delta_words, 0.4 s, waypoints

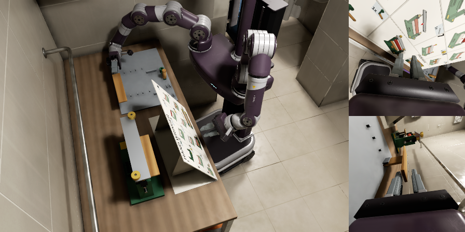R -343 1076 1099, 11 2 -99, -1 -100 -2, 28. L 103 1061 714, -73 66 17, -48 -68 55, 22. Base. Camera 1170, -2 80 60, 100 3 0

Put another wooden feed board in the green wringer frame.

R up 1 tipaway 0 close 28 L right 0
